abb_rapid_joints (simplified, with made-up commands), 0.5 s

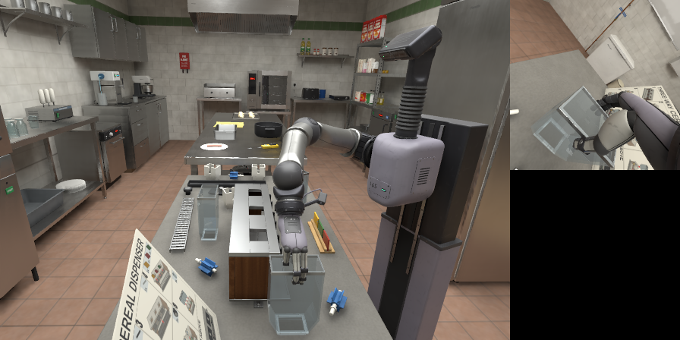R joints 109 -2 65 62 -49 -42 -20, 543 197 163, 0 0 -100, 35 94 0, 52, tips 13 7 104, 19 71 105, 5 71 105, -9 37 47. Torso joints 735. Base. Camera 823 628 563, -36 -87 -33, -92 38 2
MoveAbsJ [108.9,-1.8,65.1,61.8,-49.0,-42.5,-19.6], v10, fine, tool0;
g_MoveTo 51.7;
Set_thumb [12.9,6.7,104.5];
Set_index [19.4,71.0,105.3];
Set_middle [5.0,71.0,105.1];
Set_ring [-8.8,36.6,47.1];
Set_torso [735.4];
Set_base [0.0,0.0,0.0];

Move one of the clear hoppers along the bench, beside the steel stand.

MoveAbsJ [108.8,-1.9,65.1,61.5,-48.8,-43.0,-19.6], v10, fine, tool0;
g_MoveTo 58.6;
Set_thumb [12.6,2.7,104.5];
Set_index [19.4,74.7,105.3];
Set_middle [5.0,74.8,105.4];
Set_ring [-8.8,36.7,47.1];
Set_base [-0.2,0.0,0.0];
